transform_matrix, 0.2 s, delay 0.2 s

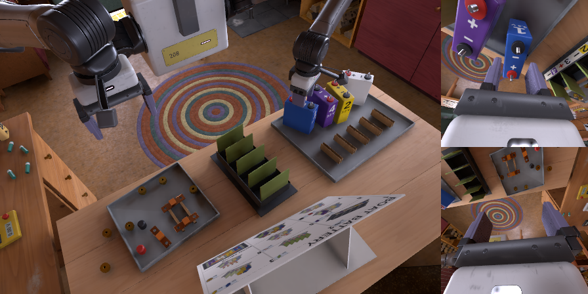R 526 -303 425, 0 0 -100, 0 -100 0, 94. L 450 206 144, 0 0 -100, 44 -90 1, 46. Base. Camera 954 -295 799, -57 23 -79, 48 87 -10
right matrix: 1.000 -0.001 -0.001 0.526 -0.001 -1.000 0.000 -0.303 -0.001 0.000 -1.000 0.425; gripper: 0.094
left matrix: 0.900 0.436 0.001 0.450 0.436 -0.900 -0.005 0.206 -0.001 0.005 -1.000 0.144; gripper: 0.046
base: 0.000 0.000 0.000

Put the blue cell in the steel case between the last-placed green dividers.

left matrix: 0.900 0.435 0.001 0.450 0.435 -0.900 -0.005 0.206 -0.001 0.005 -1.000 0.121
